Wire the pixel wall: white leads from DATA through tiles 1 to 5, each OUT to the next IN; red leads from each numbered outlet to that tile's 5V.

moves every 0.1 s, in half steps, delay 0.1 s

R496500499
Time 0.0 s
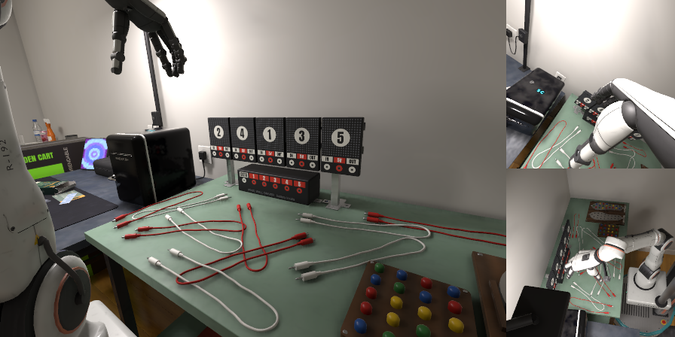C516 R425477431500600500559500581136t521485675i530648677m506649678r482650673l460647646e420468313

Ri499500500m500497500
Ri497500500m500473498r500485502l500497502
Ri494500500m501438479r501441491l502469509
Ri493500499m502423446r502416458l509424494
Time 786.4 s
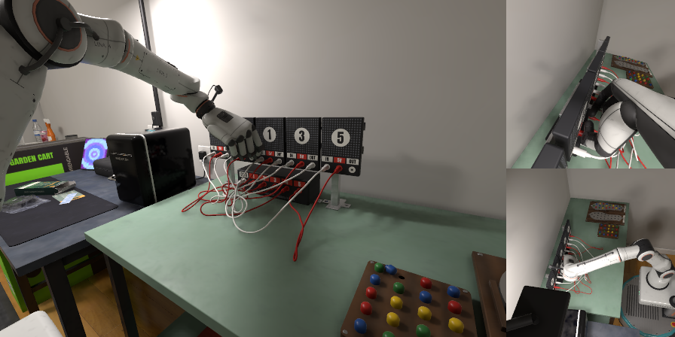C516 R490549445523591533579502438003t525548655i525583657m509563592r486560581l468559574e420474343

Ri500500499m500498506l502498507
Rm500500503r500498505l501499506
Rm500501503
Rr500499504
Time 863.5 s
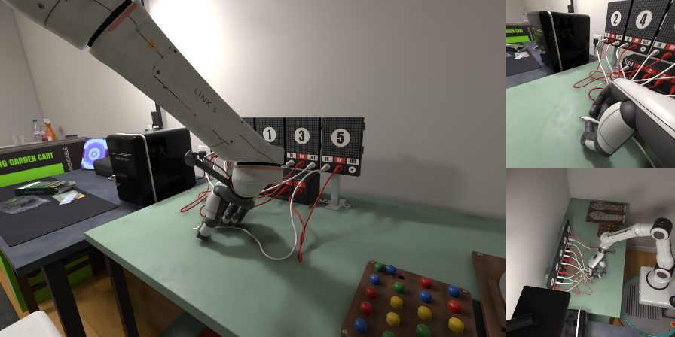C516 R459581388447585502504500600004t525548654i526585656m509562605r486557594l470555585e431462309

Rt499502500i500497499m500500499r500500499l501500499
Rt499503499i500496498m500500497r500500497l501500498
R497504500t499501500i500499499m500500498r500500498
R499500502t499498501i499503501m500500501r500500501l500500501
R500500503t499495502i499506502
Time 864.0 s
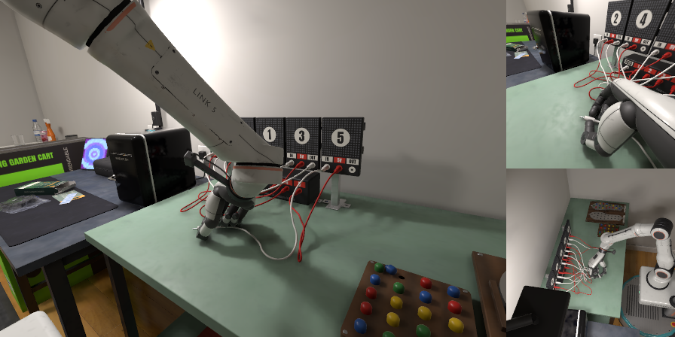C516 R459581388447585502504500600001t525550653i526582655m509562603r486557591l470555583e430462309

R502500501m499500502
R502504501t499495501
R500506500i500502500
hold
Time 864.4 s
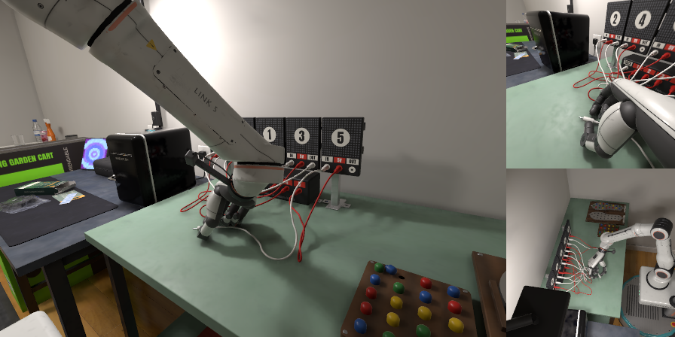C516 R460580388447585502504500600007t525546654i525587656m509562605r486557593l470555584e431462309

hold
Rt498498502i499502501
hold
Rt498503501i499498501
Rt499505501i500496501
hold
Rt499504500i501495500
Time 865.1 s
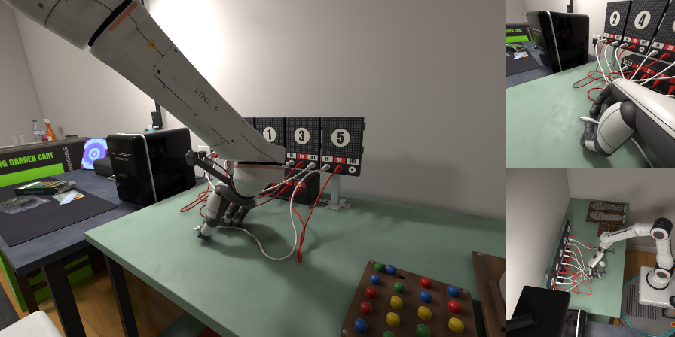C516 R460580388447585502504500600004t525548655i525586657m508562605r486557593l470555584e431462309

Rt499503500i501495500
Ri501495500
Rt499503500i500495500
Rt499503500i500495500
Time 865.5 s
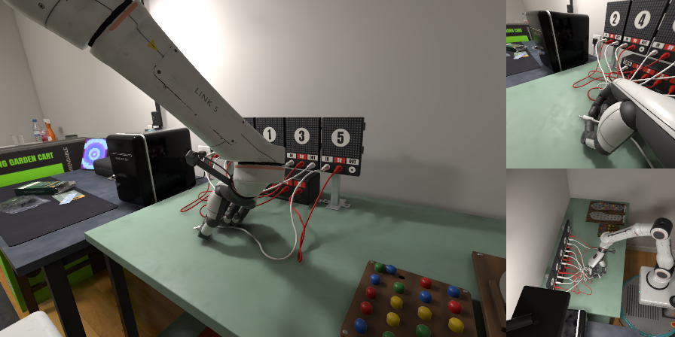C516 R460580388447585502504500600000t526551655i526581657m508562605r486557593l470555584e431462309

Rt499500499i500498499
Rt499504498i501495498m500500498r500500498l500500498
Rt499508497i501492496m501500495r500500496l501500496
Rt500509497i501491496r500500496l501501496
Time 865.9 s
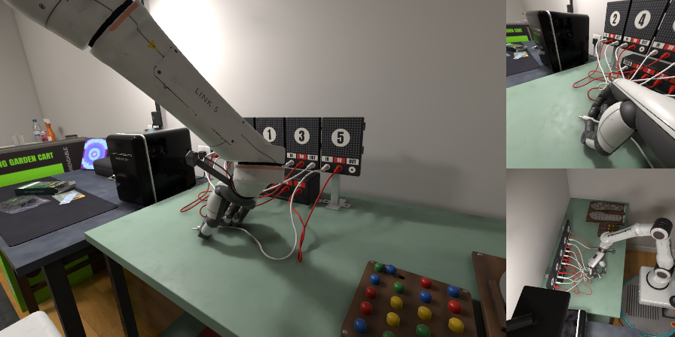C516 R460581388447585502504500600000t526552654i526579657m509562604r486557592l470555583e431462309

Rm500500495r500500496l501501496
Rm500500496r500500496l501501496
Rm500500496r500500496
Rm500500496r500501496l500501497
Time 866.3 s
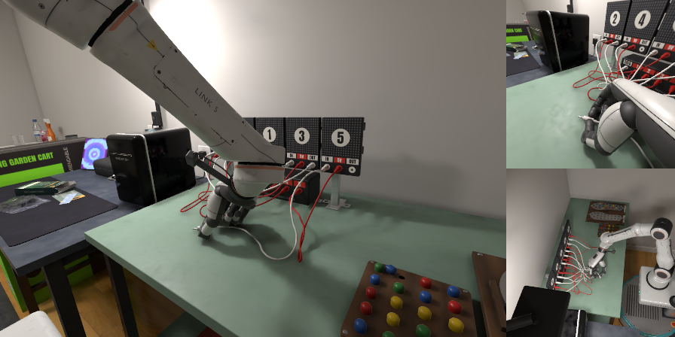C516 R460581388447585502504500600000t526552654i526578656m509562597r486557587l470557578e431462309

Rm500500496r499501496l500501497
Rm500500496r499501496l500501497
Rm500500496r499501497l500501497
hold
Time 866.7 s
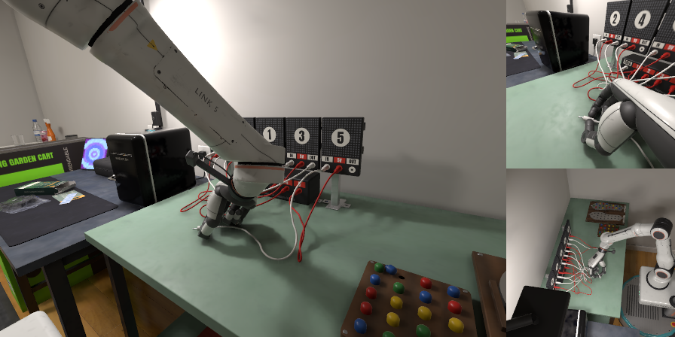C516 R460581388447585502504500600000t526552654i526578656m509562593r486558583l470558575e431462309

Rm500501497r500502498l500501498
Rt500508497i502493497m500501499r500502499l500501499
Rt499504498i500498498m500500505r500499503l501499502
Rt499498500i499505500m500497511r500498509l501498505
Rt499496500i499508500m500497512r500498508l501497510
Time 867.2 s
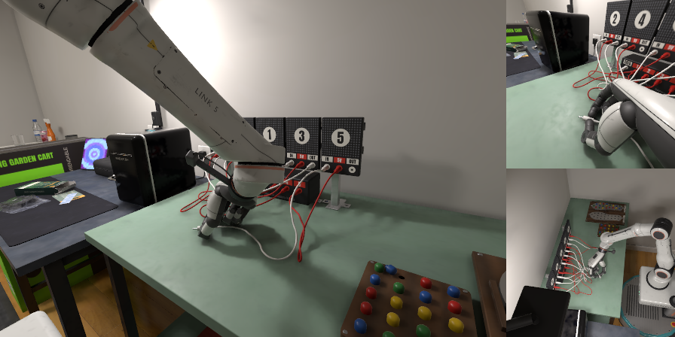C516 R460581388447585502504500600000t526552654i527578657m509563591r486559581l469559573e431462309

Rt499495501m500500505l500498506
Ri499506501m500500503r500500503
Rt498495502m499501503r500500503l500500503
Rr500500503
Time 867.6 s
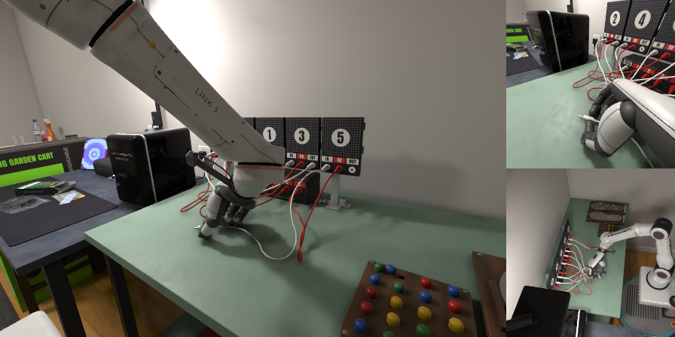C516 R460581388447585502504500600002t525550654i526585656m509561601r486557589l469556581e431462309

Rm500501503r500500503
R496506499m500501502r500500503l501500501
Rr500500502
R496502499t498497502
R497500500i499502501
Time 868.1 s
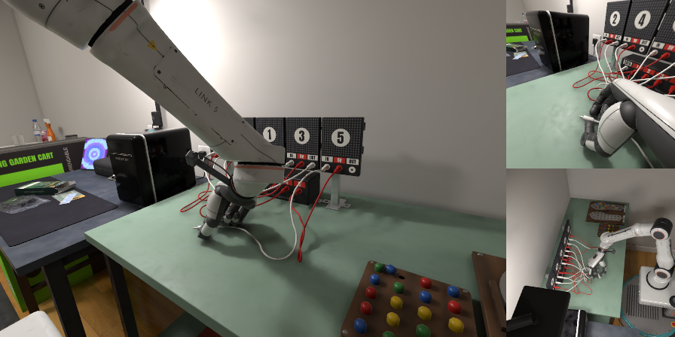C516 R460580388447585502504500600005t525548654i525587656m509561605r486557594l470556584e431462309

R498502499t499502499i500498499m500500499r500500499
R498506499t501506497i501494497m500500496r500500496l500500497
R497510500t501509496i502491496m500500495l501500496
R497510500m500500495r500500496l501501496
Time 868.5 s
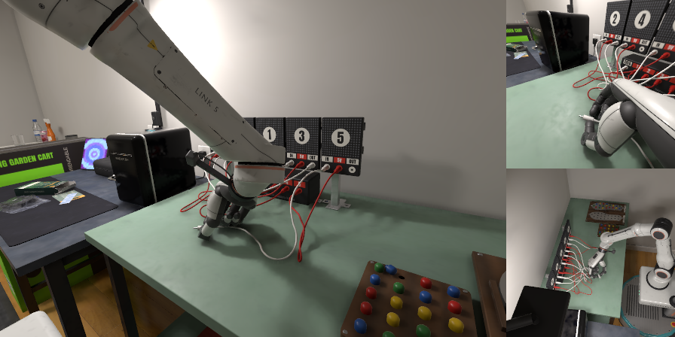C516 R460581388447585502504500600001t525551653i526584655m509561602r486557591l470556583e431462309

Rt499495502i499503502m500500504r500500503l500500503
Rt498493504m500500503r500500503l500500503
Rt498492505i498506504m500500503
Rt498493504m500501502r500500502l500500501
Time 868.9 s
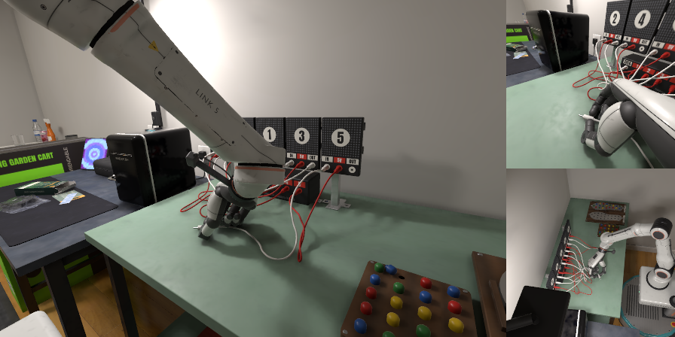C516 R460581388447585502504500600000t526551653i526583655m509561603r486557593l470556584e431462309

Rt498493504i499504503
Rt497496503
Rt498504501i500497501
Ri501496501
Rt499504500i501495500
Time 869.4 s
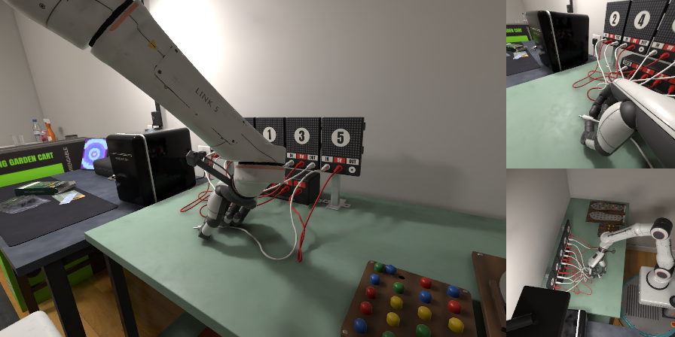C516 R460580388447585502504500600001t526551655i525584657m509562605r486557594l470556584e431462309

Rt499503500i501495500
Rt499500499i500499499r500501500
Rt499503498i500496498m500500498r500501497l501500498
Rt500507497i501493496m500499495r500500496l501500496
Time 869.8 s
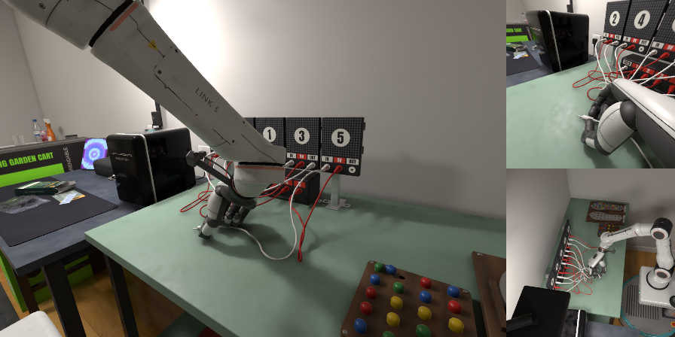C516 R460581388447585502504500600000t526552654i526580657m509562605r486557594l470556584e431462309

Rr500500496
Rm500500495r499500496l501501496
Rt499507498m500500495r499500496l501501496
R496508502r500500496
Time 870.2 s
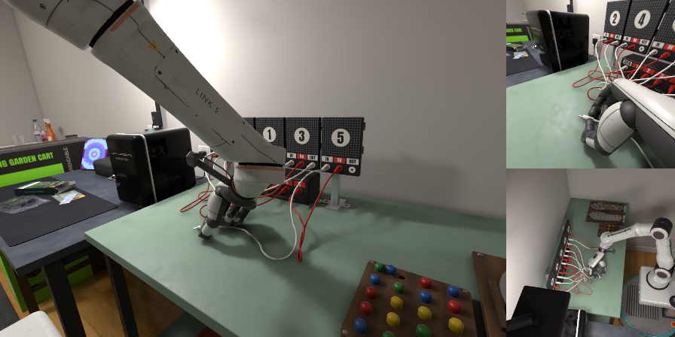C516 R460581388447585502504500600000t526553653i526579655m509562599r486557588l470556579e431462309

Rm500500496r500501496l500501497
Rm500500496r500501496l500501497
hold
Rm500501496r500501497l500501497
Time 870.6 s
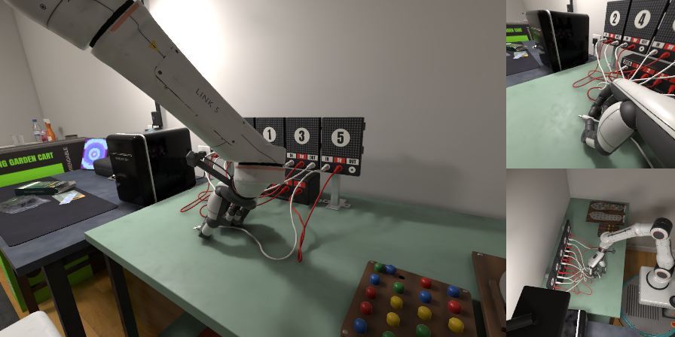C516 R460581388447585502504500600000t526553653i526579655m509562593r486558584l470558575e431462309

hold
Rr499502498l500501498
R496504502m500502498r499502498l500501499
R496500502
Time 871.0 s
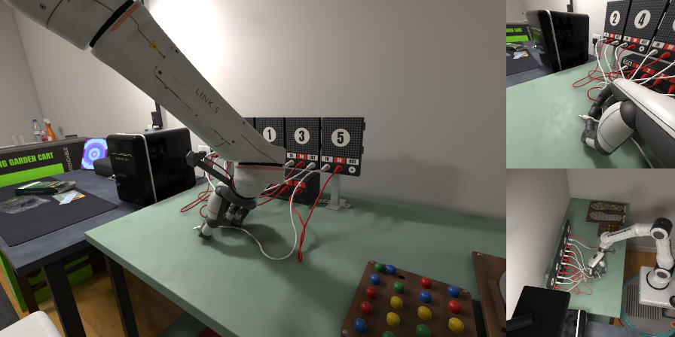C516 R460581388447585502504500600000t526553653i526579655m509563590r486559581l469559573e431462309

R496492502
R497480500i501493497r500502499
R497462500t500505498i500495498
R497448500t500503499i500497499
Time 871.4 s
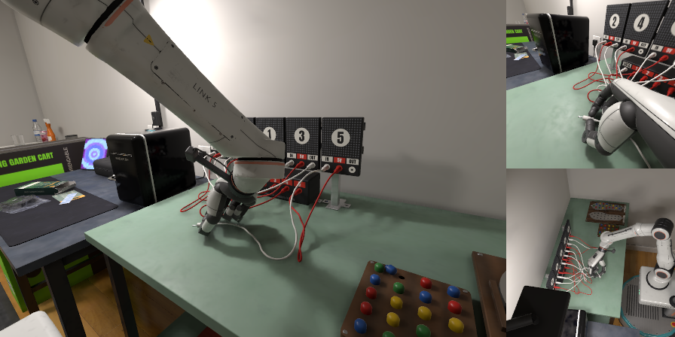C516 R460577388447585502504500600000t524553654i526579656m509564589r486561580l469560572e430462308

R498440503501506498500t501504499i501496499m500500501
R498436503503514495500t501505498
R497436508510528490500t501504498
R499438512515540486500t501505498i501495498
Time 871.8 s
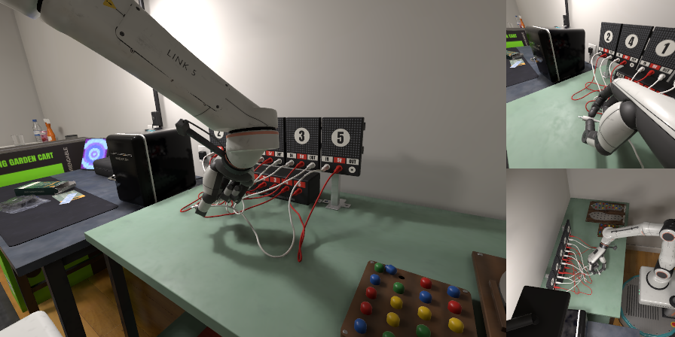C516 R460564389450586508512498599000t525553654i526579656m509564590r486561579l469560572e421459302

R500444514516546484500t501506497i501494497m500500499
R501448516518548486500t501507497i501493497
R502452518518550486500t501508496i501493496
R502452521519550487500i501492496
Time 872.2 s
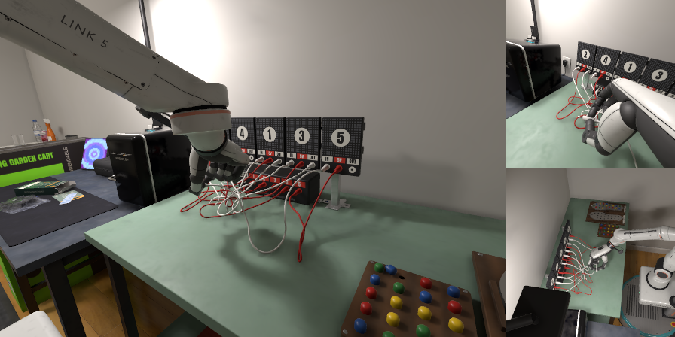C516 R462552393467588534544483588000t525553654i526579657m509564589r486561579l469560572e401457287

R501454523520550490500
R503458524517548493500
R504464525515546496500
R506468529514546500500
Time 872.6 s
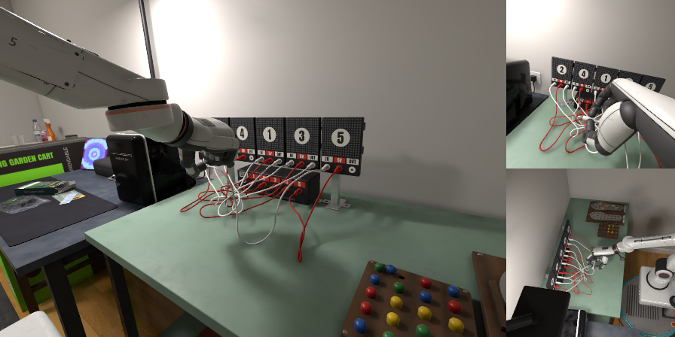C516 R465541399488584554570469564000t525553654i526579656m509564589r486561579l469560572e388462271

R505476531511544505500
R505480531506542509500
R507484532503544510500
R508492533501546513500
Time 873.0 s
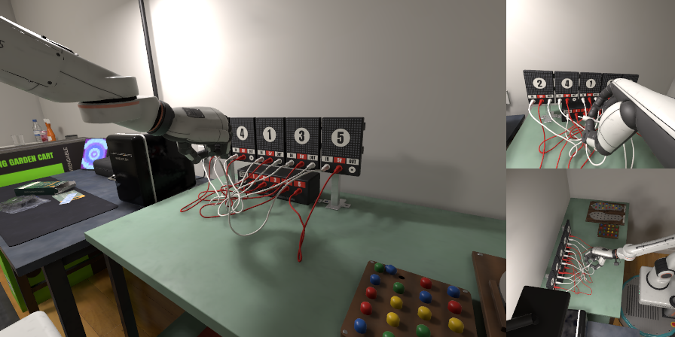C516 R467535405503579561588469535000t525553654i526579656m509564589r486561579l469560572e393463265

R508500537497548515500
R506504536493548517500
R504508535492548519500
R504512535492550519500
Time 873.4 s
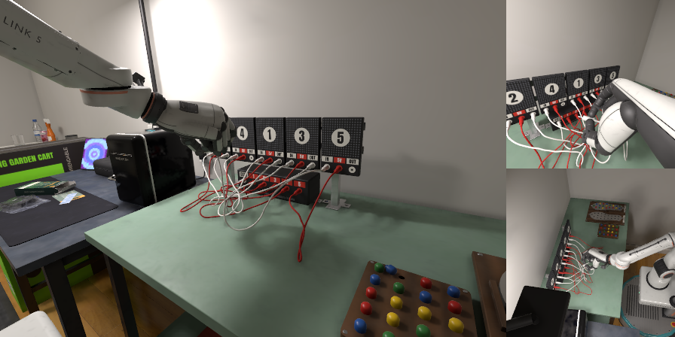C516 R470534412515582556598481501000t525553654i526579656m509564589r486561579l469560572e403459275

R504518535492552519500
R506520533492552519500
R506524533490550520500
R508528533492548521500
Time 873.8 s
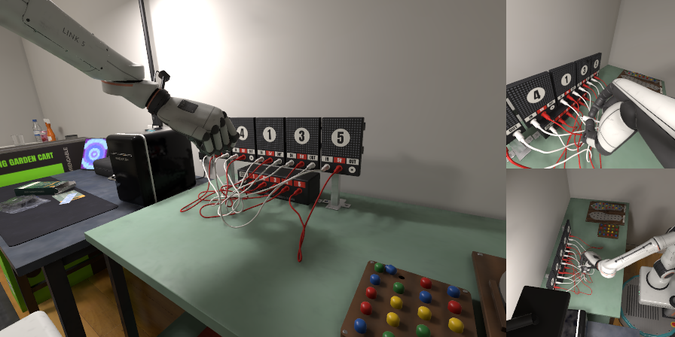C516 R472537417523587544593494464000t525553654i526579656m509564589r486561579l469560572e408457298

R514534539494540518500
R521536547496530512500
R532536555497516508500
R539534560
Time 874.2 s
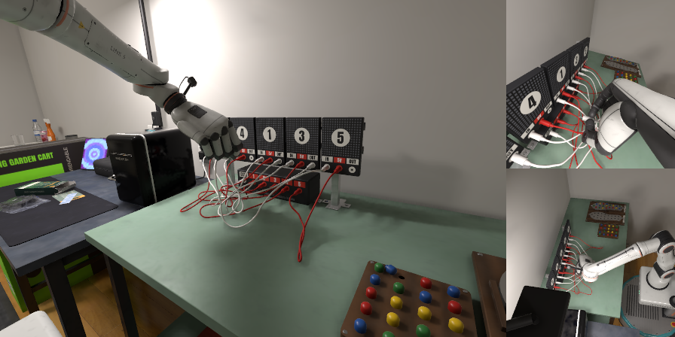C516 R476544426523591534580502440000t525553654i526579656m509564589r486561579l469560572e412462321

R541528556500500500500
R537522551
R528516540
R519510526
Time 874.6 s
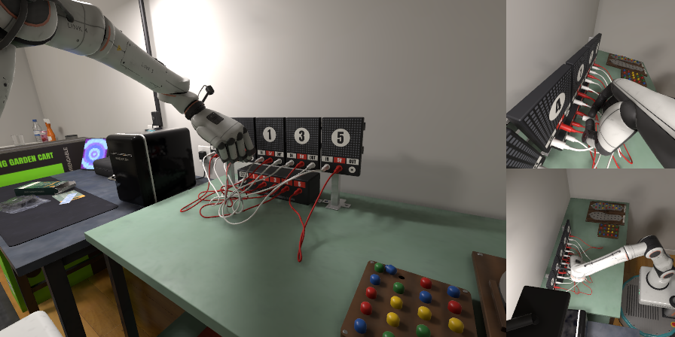C516 R485550437522592532579502439000t525553654i526579656m509564589r486561579l469560572e416469335

R508502513t500507497i501493497
Rt500506497i501494497
Rt500504498i501497498
R497502500501500498500m500499501
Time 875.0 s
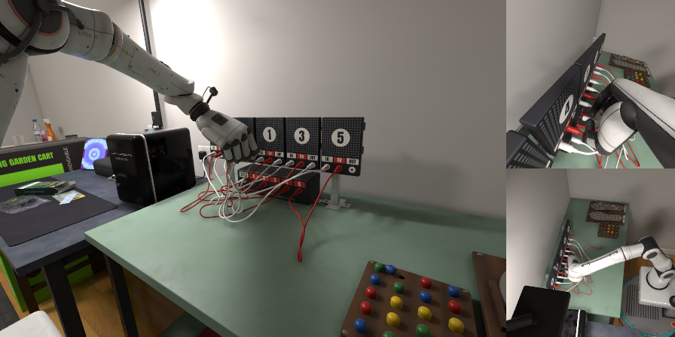C516 R487550439522592533579503439000t524553654i526579657m509564589r486561579l469560572e418471338

Rm500499502r500499501l501499501
hold
R497500500
hold
R498500503502502497500
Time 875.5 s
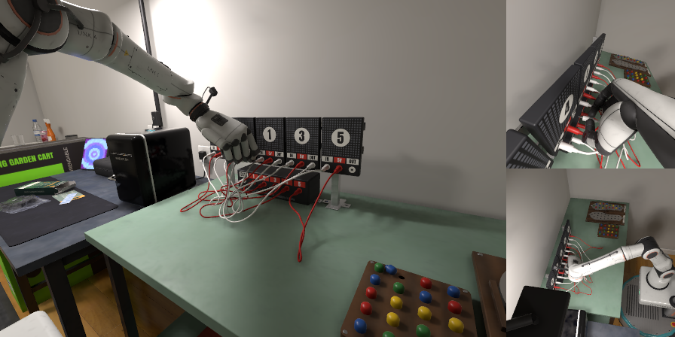C516 R487550440523592533579502439000t524553654i526579656m509563591r486560581l469559573e418470338

R497500505506504495500
R497500505507504493500
R499500504506504492500
R499500504
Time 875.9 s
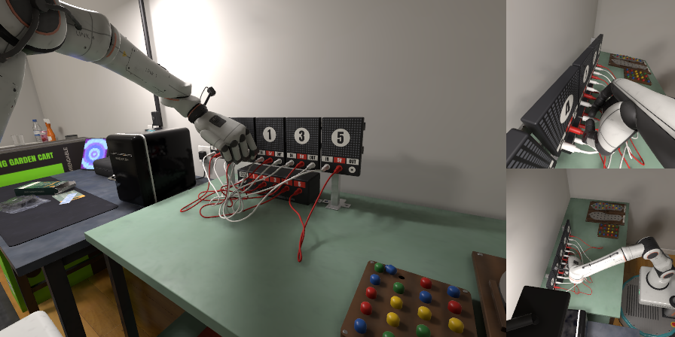C516 R487550441526590536578502438000t524553654i526579656m509563591r486560581l469559573e417470338

hold
hold
hold
R499502502504502498500
R500502503505502496500
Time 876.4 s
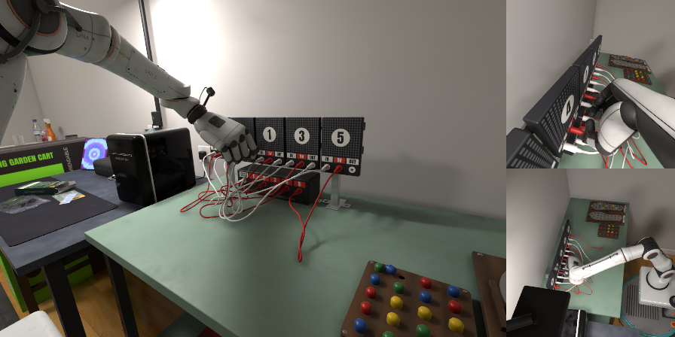C516 R487550441528589537578501437000t524553654i526579656m509563591r486560581l469559573e417471338

R500502503
R499500504501502498500
R499498504
R499498504
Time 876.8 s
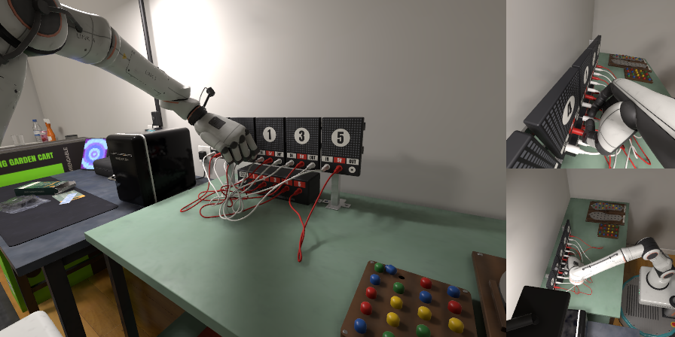C516 R488550442531587539577502436000t524553654i526579656m509563591r486560581l469559573e417471339

R498498503
hold
R499502502i500495498
R502504501t501504499i500496499
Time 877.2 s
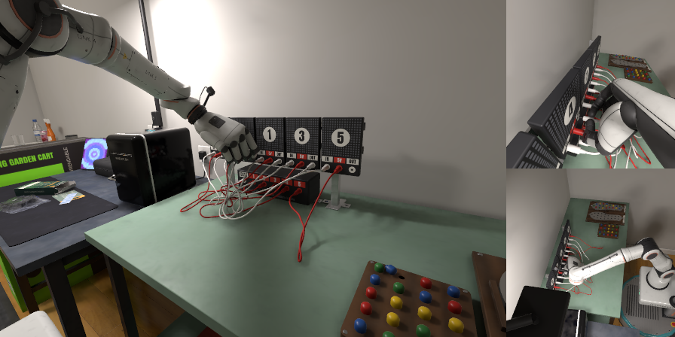C516 R488549442531587539576502436000t524553654i526579656m509563591r486560581l469559573e417471339

Ri501495498
R499502502t502505498m500500499r499501499
Rt502504498i501496498
Rm500501500
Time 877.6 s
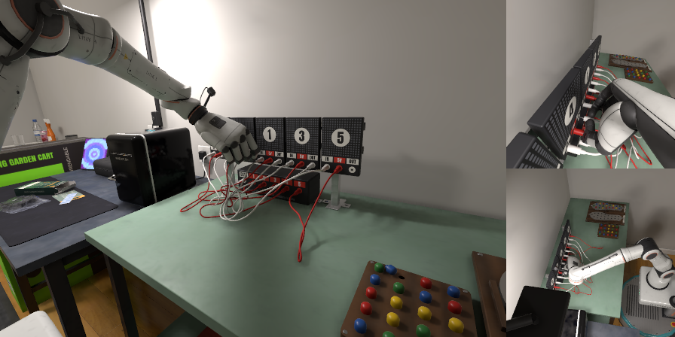C516 R488550443531587539577502436000t524553655i526579657m509563590r486561580l469559573e417471339

Rt501504498m500500501r500500501
hold
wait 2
R496502499
R496502499499500502500
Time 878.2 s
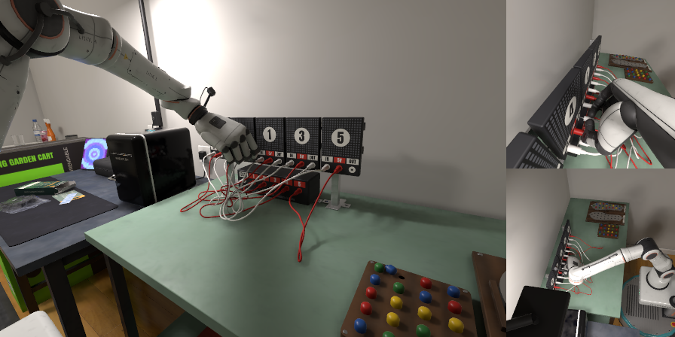C516 R488550443531587539577502436000t525553655i526579657m509563591r486561581l469559573e417471339

R496502499495500504500
R497502498495500504500
hold
R497500500
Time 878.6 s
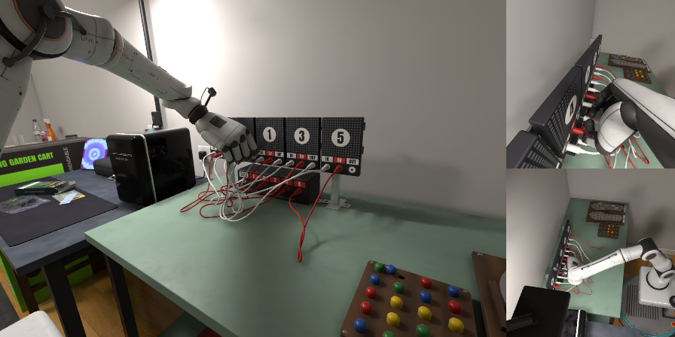C516 R488550442529589536577502436000t525553655i526579657m509563591r486561581l469559573e417472340

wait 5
R500500500
hold
R500500503
hold
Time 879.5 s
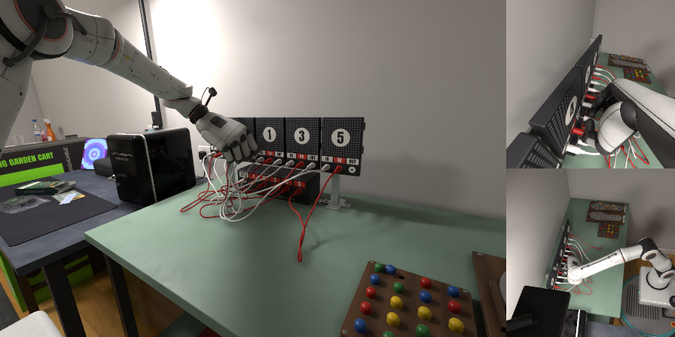C516 R488550442529589536577502436000t525553655i526579657m509563591r486561581l469559573e417472340

R499502502
hold
hold
hold
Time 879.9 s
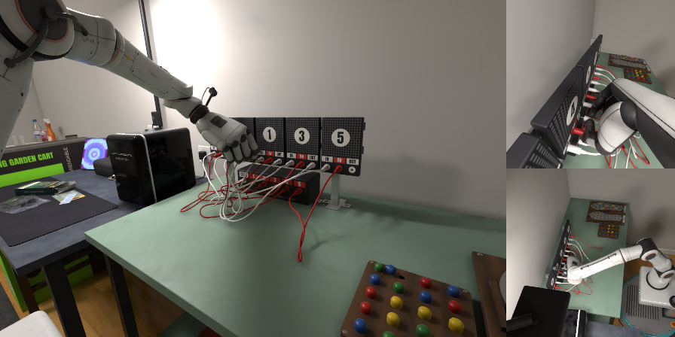C516 R488550443529589536577502436000t525553655i526579657m509563591r486561581l469559573e417472340

hold
R496500502
hold
R498502503
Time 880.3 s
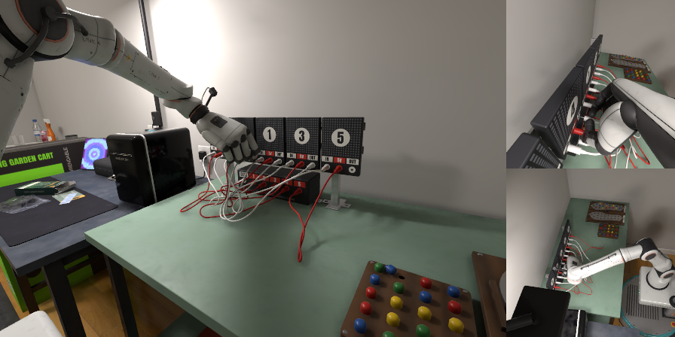C516 R488550443529589537576502436000t525553655i526579657m509563591r486561581l469559573e417472340

hold
hold
R499500502i501495497
Rt501505498i501494497m500500499r500500499
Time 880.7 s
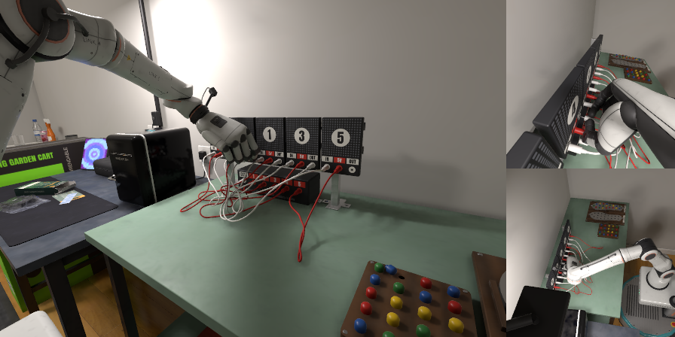C516 R488550443529589537577502436000t524553655i526579657m509563591r486561581l469559573e417472341

Rt501506497i501493496
Rt501504499i501496498r500501498l500501499
Rr500500499
Rm500500501l501500500
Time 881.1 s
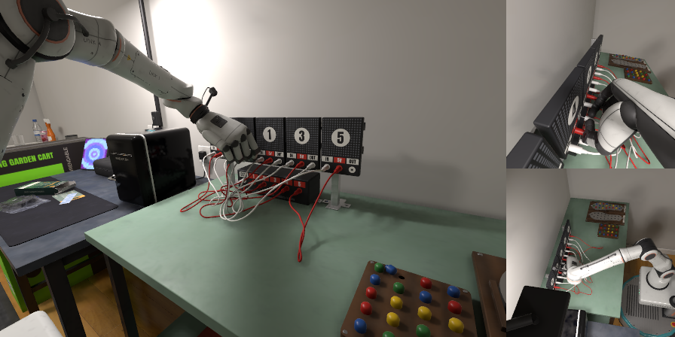C516 R488550443529589537577502436000t524553655i526579657m509563590r486560581l469559573e418472341

Rt501505498i501495497r500500501
Rm500501500r500501500l501500500
Rt501506497i500494497
Rt501507497i500493497m500500499
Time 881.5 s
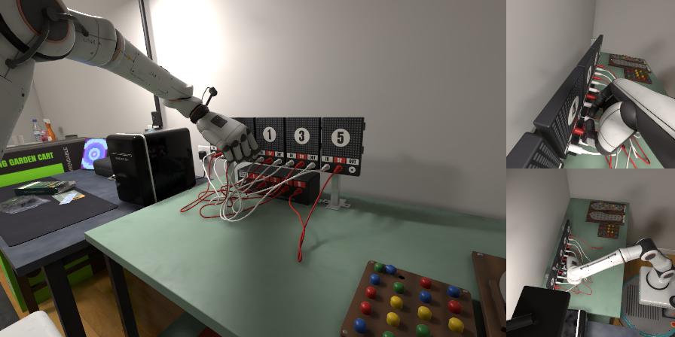C516 R488550443529589537577502436000t524553655i527579657m509564591r486561581l469559573e418472341

Rt501506497i501494497m500500499r499500499
Rt501504498i501496498
hold
Rm500500501r500500501l500499501
